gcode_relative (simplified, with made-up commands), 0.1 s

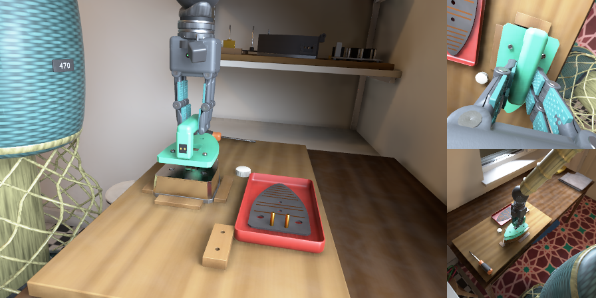R 568 -71 146, 1 -1 -100, -99 -15 -1, 25. Camera 798 -593 280, -29 90 -31, 94 32 5

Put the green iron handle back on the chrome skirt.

G91 G1 X0.2 Y-0.1 Z-2.1 A0.1 B0.0 C0.4 S0.0
